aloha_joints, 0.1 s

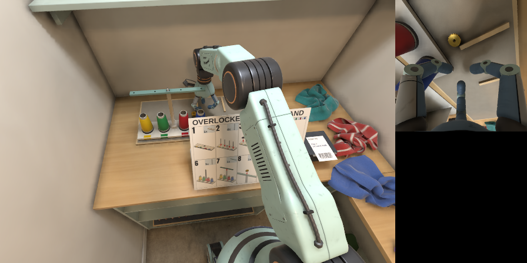R joints -8 58 56 -1 66 68, 638 94 74, -7 -2 -100, 52 -85 -2, 36, tips 0 -26 133, 22 13 133, -22 13 133. Torso joints 315. Base. Camera 41 201 707, 58 -7 -81, -12 -99 0
[-0.147, 1.006, 0.975, -0.020, 1.148, 1.179, 0.25, 0.000, -0.026, 0.133, 0.022, 0.013, 0.133, -0.022, 0.013, 0.133, 0.315, 0.000, 0.000, 0.000]

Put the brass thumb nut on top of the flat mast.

[-0.186, 1.062, 0.913, -0.018, 1.150, 1.216, 0.26, 0.000, -0.026, 0.133, 0.022, 0.013, 0.133, -0.023, 0.013, 0.133, 0.315, 0.000, 0.000, 0.000]
